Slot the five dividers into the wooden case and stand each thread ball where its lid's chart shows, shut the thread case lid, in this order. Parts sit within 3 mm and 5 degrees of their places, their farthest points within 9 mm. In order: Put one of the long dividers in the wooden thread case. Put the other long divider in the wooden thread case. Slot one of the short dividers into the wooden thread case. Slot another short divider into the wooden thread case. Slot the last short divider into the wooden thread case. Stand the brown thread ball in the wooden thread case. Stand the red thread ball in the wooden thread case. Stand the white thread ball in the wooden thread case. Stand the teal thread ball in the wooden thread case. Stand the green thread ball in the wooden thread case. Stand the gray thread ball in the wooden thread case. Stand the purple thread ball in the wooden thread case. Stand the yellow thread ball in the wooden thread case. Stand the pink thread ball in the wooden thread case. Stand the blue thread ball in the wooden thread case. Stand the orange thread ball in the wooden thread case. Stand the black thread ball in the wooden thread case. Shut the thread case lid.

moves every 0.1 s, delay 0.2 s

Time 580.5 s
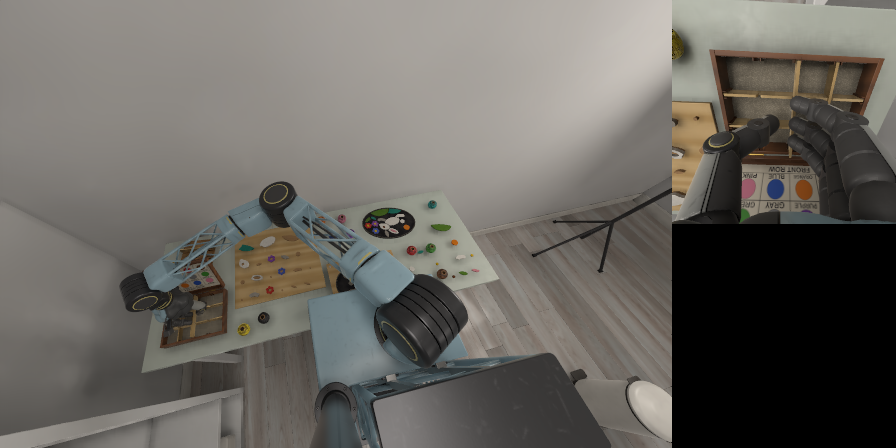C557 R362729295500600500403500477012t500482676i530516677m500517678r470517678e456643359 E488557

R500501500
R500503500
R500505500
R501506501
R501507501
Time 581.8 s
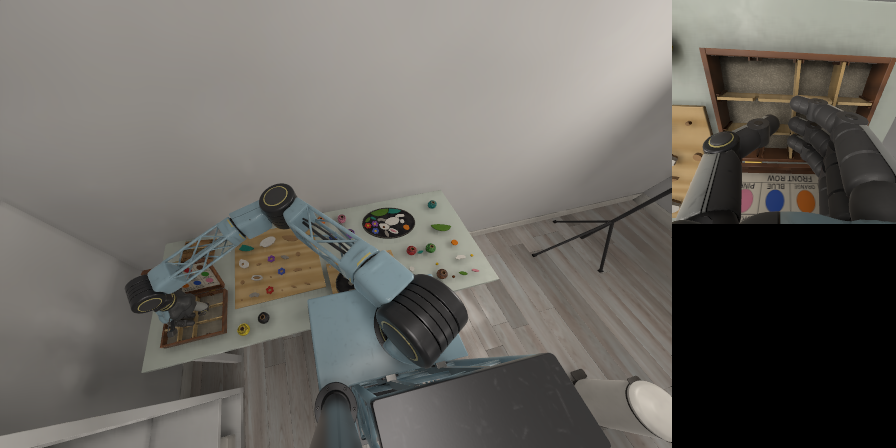C557 R361734295499600500403499477011t500482676i530516678m500516678r470516678e456646359 E488557

R500500500500500500500i500502501m500503501
R501500500500500499500i500503501
Rm500503501r500503501
R501501500i500501500m500501500r500501500
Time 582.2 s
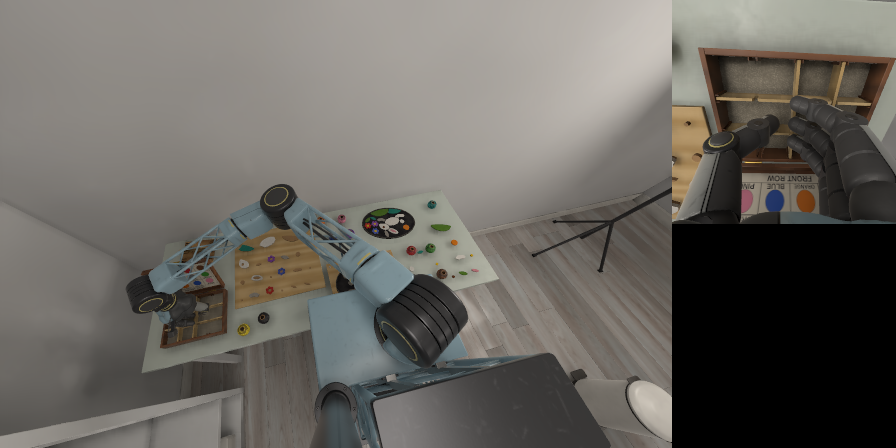C557 R361733295499600500403499477012t500482676i530517678m500517678r470517678e457645359 E488557

hold
hold
R501500500m500500501r500501501
R501494500500500499500
R500485501r500500501
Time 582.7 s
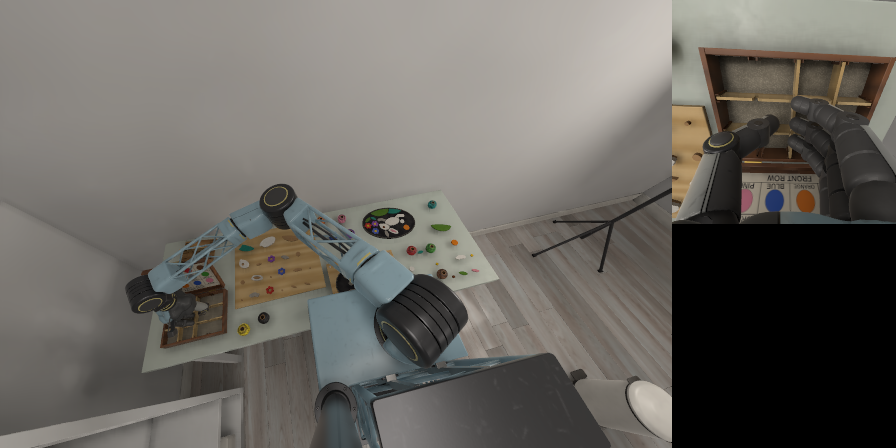C557 R361733295499600500403499477013t500482676i530517678m500518678r470517678e456645359 E488557

R498473505500497500500m500499500r500499500e500487503
R497463510499494500500e503483506
R495455517499490500500m500499499e503477507
R492450523500487500500e506472509
